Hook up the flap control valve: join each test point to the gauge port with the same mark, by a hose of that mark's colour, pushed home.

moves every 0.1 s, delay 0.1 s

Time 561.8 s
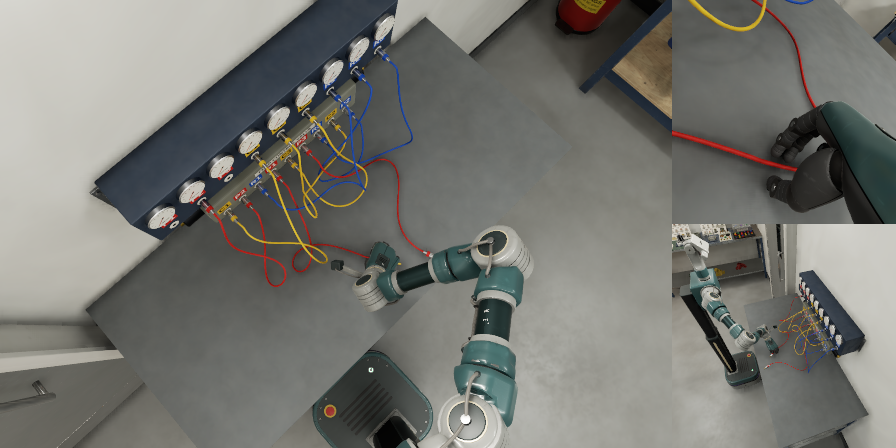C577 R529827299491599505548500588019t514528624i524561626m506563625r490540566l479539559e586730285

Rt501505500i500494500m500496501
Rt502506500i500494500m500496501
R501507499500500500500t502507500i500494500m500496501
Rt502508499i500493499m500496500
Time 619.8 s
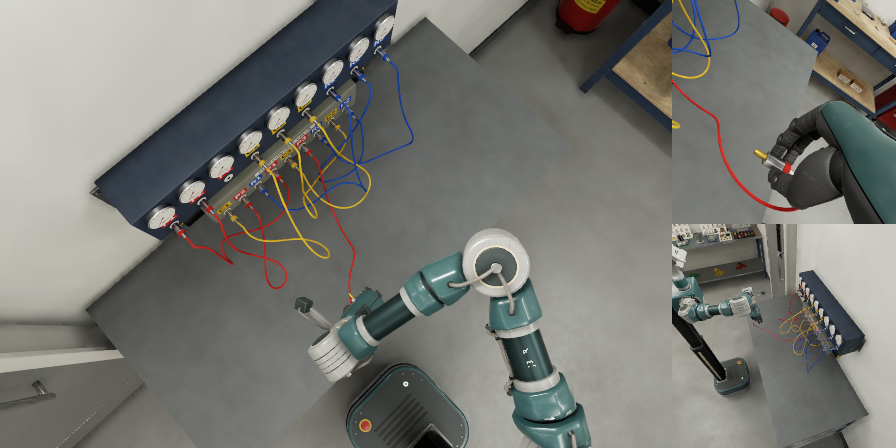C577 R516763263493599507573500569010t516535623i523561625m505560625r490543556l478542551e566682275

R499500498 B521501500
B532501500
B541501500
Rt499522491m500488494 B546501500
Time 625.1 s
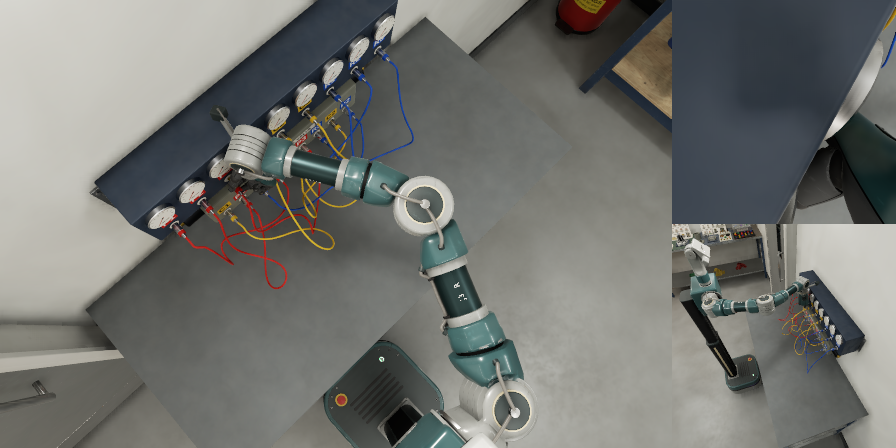C577 R448748327441574468557566550010t516535623i523560625m506560624r490543556l478542551e540691299

hold
hold
R499498500t503532484i498483493m499484491
R498498502t504534482i498482492
R497498502t504536481i498480492m500481490
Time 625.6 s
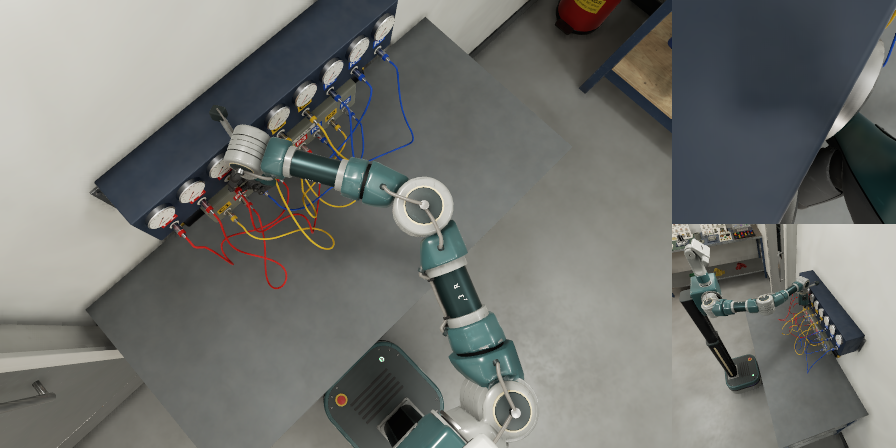C577 R448748327441574468557566550010t516535623i523560625m505560624r490543556l478542551e540691299

R495498503
R495498502
R495499501
R494499501t508537480m505481490
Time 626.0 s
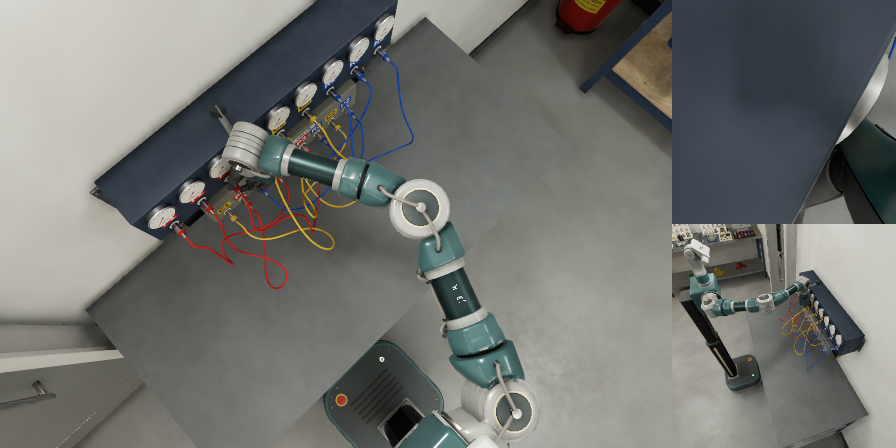C577 R448748329441575468557566550009t513535623i525559625m500558623r490543556l478542551e538692298

hold
Ri495480491
Ri494480491m500482490
hold
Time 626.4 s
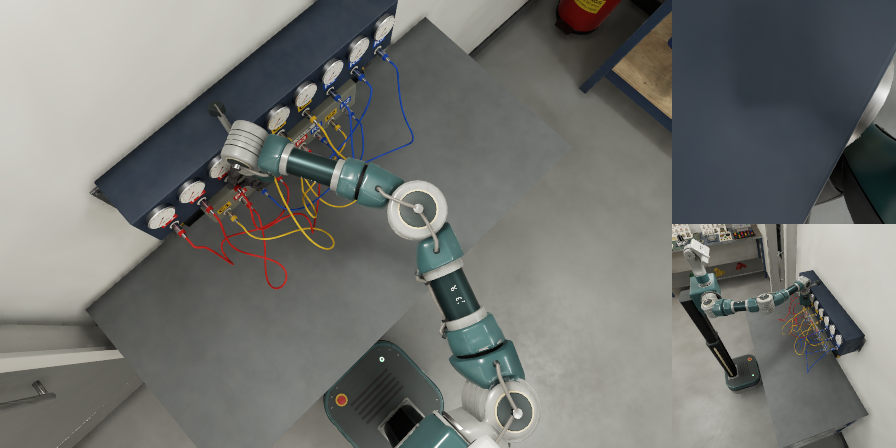C577 R447748329442575468557566549009t513535623i527559625m507559624r490543556l478542551e537692298

hold
Rt511537480m495484491
hold
Rt511536481i499482492m496483491
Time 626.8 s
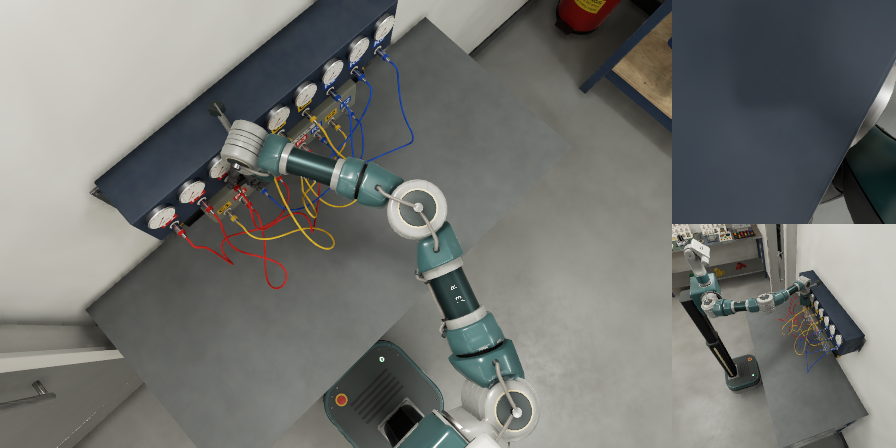C577 R447748330441575469557566549009t511536623i522559625m509559624r490543556l478542551e537692298

R498499498t506518494i500491497m499492497
R499499498t500499500i499500500m501500500
R500499498i499501500m502501500
Rt500499500i499501500m501501500
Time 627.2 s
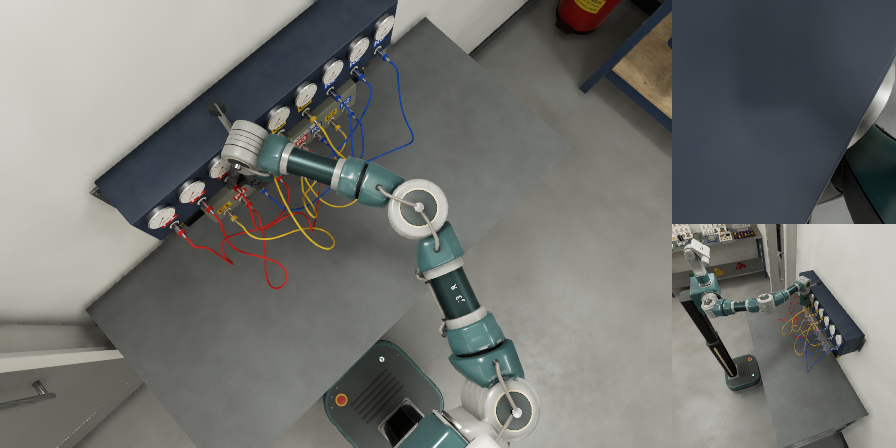C577 R447748330441574469557566550010t512535623i522560625m508560625r490543556l478542551e537692298

Rt500498500i500502500m501501500
R500499497t500497500i499503500m500502500
R502499495503502502500t502492500i500507500m499506500r500498503l500499501
R506500491507507505500t504492501i501505500m499504500r500498506l501498505
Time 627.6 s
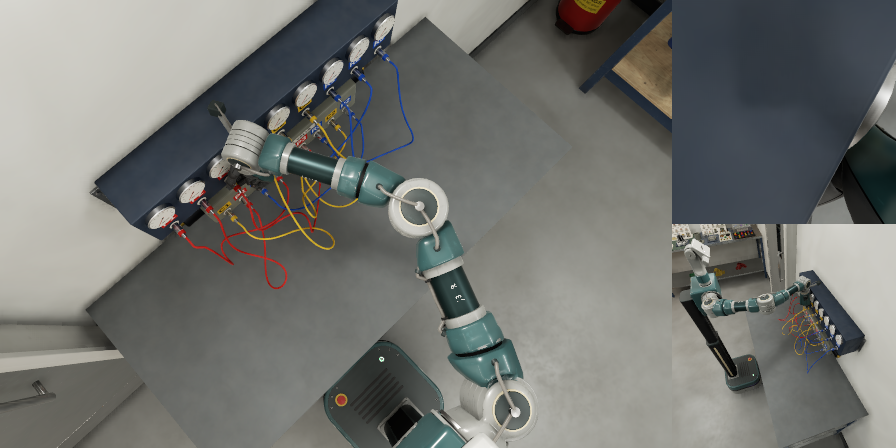C577 R447748330441574469556566550015t511532623i522562625m509563625r490543556l478542551e538692298

R511500487511513509500r500499505l500499504
R514501484515518513500t502499500m499500500r500500503l501499506
R513502484518520515500t501501500i501500500m498500500r500500502
R509502485519521516500r500500502l501499504
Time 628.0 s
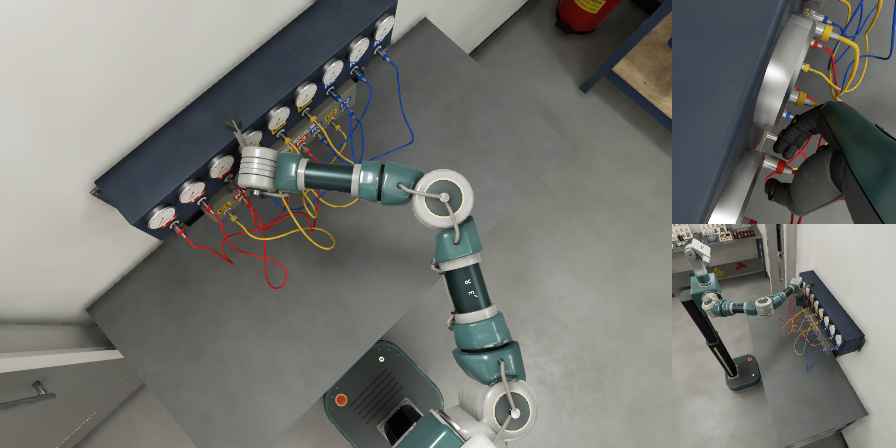C577 R450748327429570489556566550027t515525624i523567625m508567625r490541561l478540555e550689302

R505502487519521516500r500500502l500500502
R502503489519522517500r500500502
R502504491519522517500r500500502
R501504492519521517500
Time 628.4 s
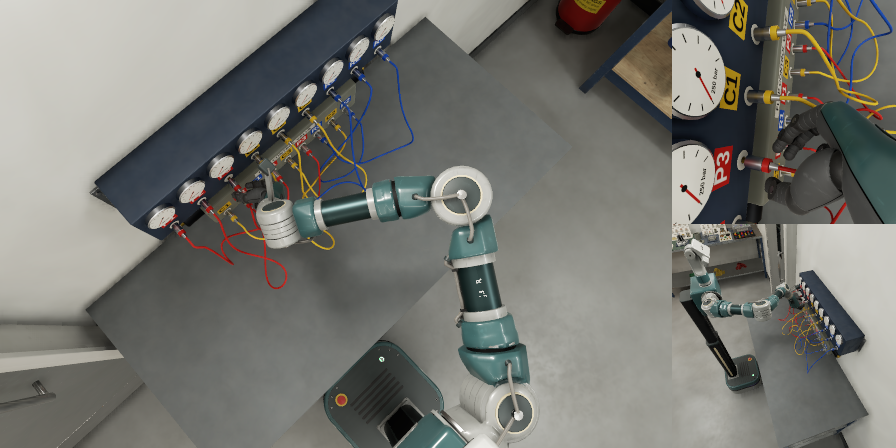C577 R452748323418550527556565551026t515526624i524567625m506567625r490541564l478539559e555688302

R500503494520521517500r500500502
R499503495520521517500
R498503495518519516500
R498502495515516514500
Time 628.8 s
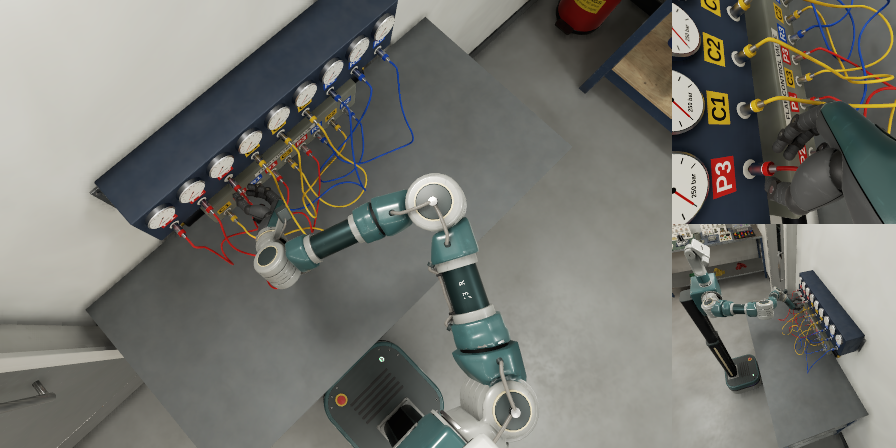C577 R452749323422520559556564552026t515526624i524567625m506567625r490541566l478539559e545695301

R499502496510511509500
R500501498505505504500
Rr500499500
R501499499
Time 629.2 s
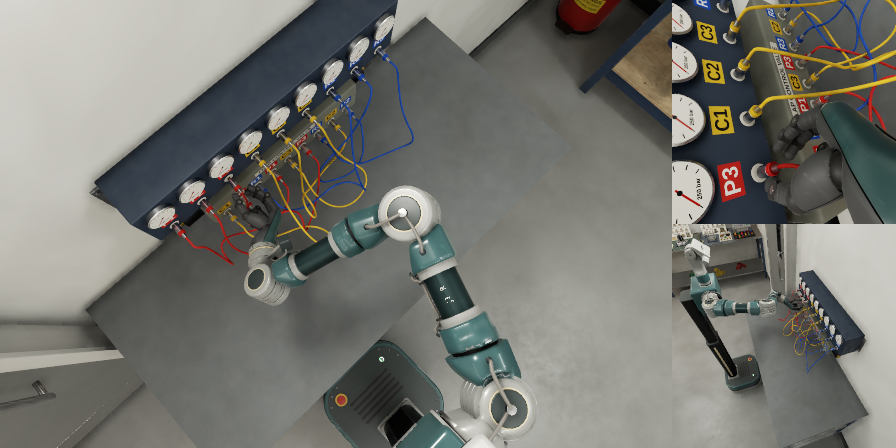C577 R452749322431500573556564553026t515526624i524567625m506567625r490541566l478539559e537701298

hold
hold
hold
hold
hold
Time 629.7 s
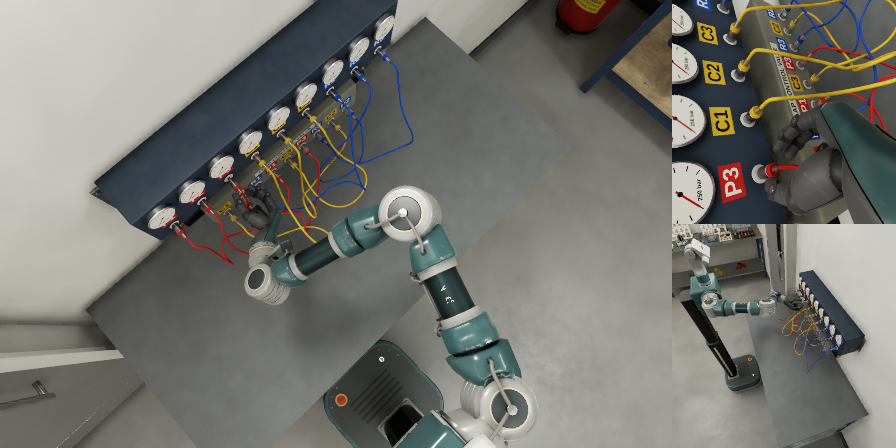C577 R452749322431500572556564553026t515526624i524567625m506567625r490540566l478539559e537701298

Rt500504500i497495500m498494500
Rt501513500i498491500m497490501
Ri498491500m498489500
Ri499490499m499492500
Ri500495500
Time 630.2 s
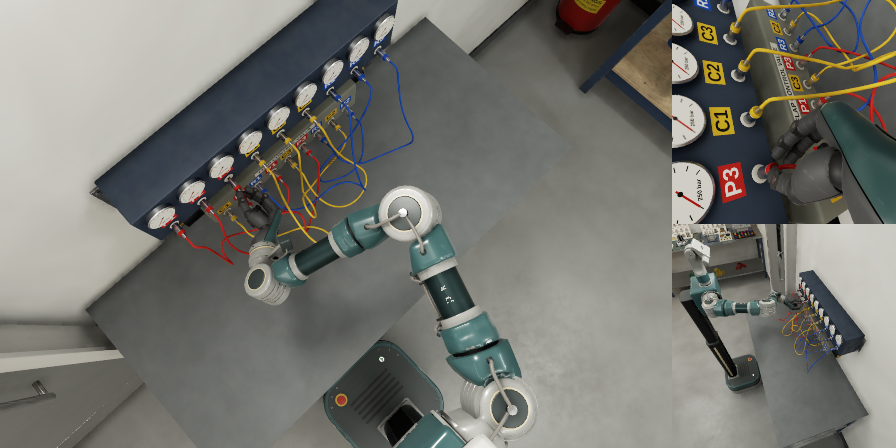C577 R452749322431500572556564553006t516537624i521559625m504557625r490540566l478539559e537701298

Ri500497500
hold
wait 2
R498498500
R496498501
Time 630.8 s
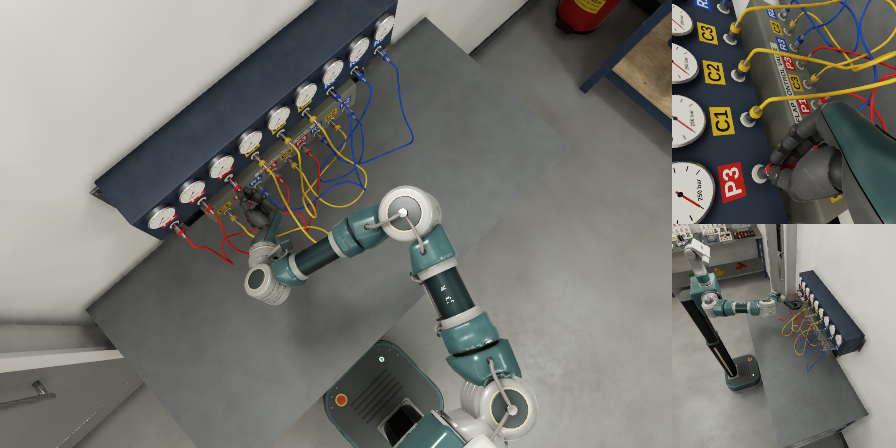C577 R452749322431500572556564553000t516539624i521554625m504554625r490540566l478539559e537701298

R495497503
R496498504m501500499
R496497505t499501501m501500500
R494498506m501502501
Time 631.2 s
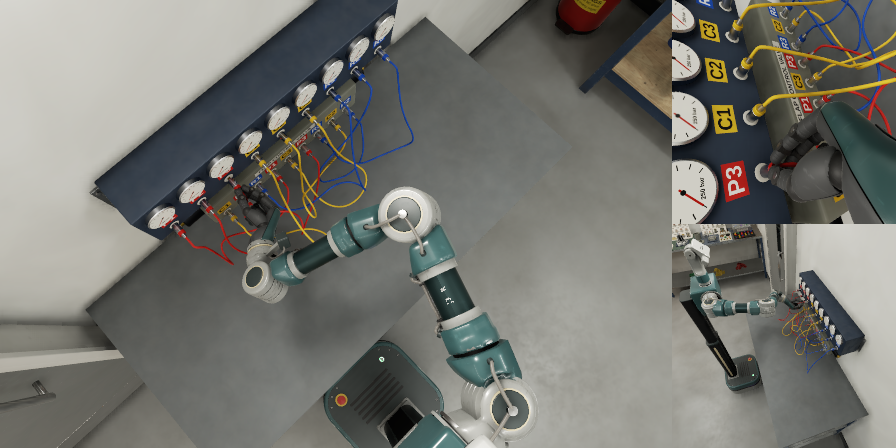C577 R451748323431500573556564553000t516538624i521554625m504553624r490540566l478539559e537701298

R493498507t498503500m501504504
R491498509t498505499
R490497511t498506497m499505504
R488497513t497508496m498505505
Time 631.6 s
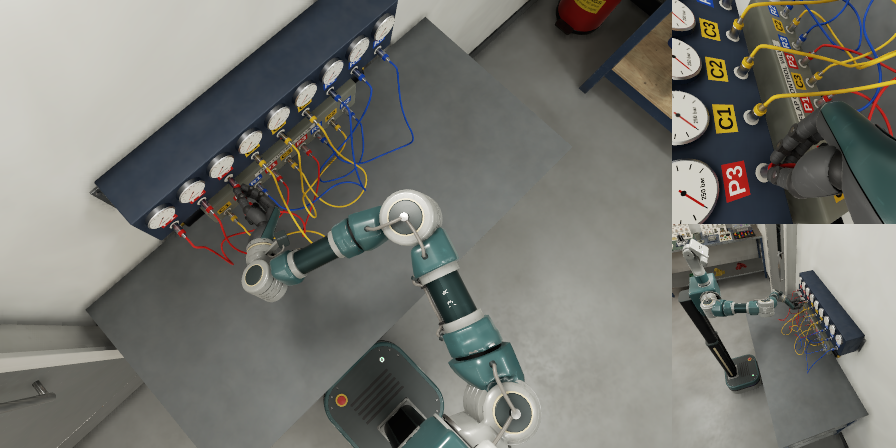C577 R451748324431501572556564553001t516537626i521554625m505552623r490540566l478539559e536701298

R487497515
R486497515
Rt497505499m500506505
R488497513t497507499m501508506
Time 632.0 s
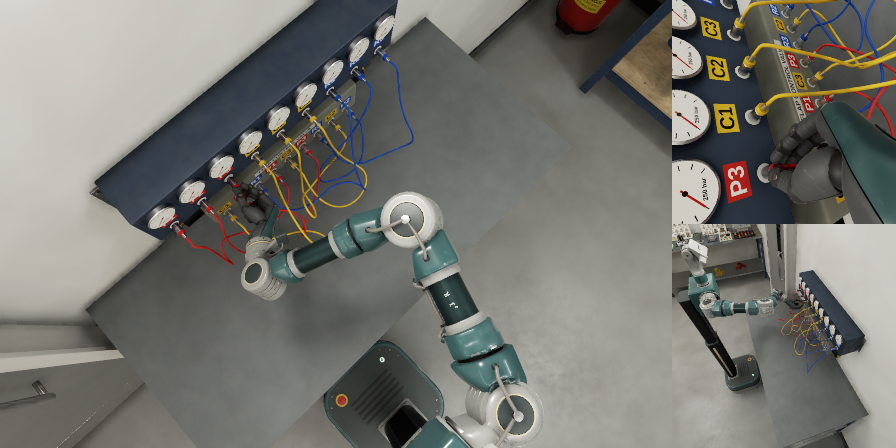C577 R450748325431501572556564553000t515538624i521554625m504551622r490540566l478539559e536701298

R494497505t497508499m502508506
R498497501t497509499m503509506
R500498498t496508498i499498500
R502498497i499497500m501507505
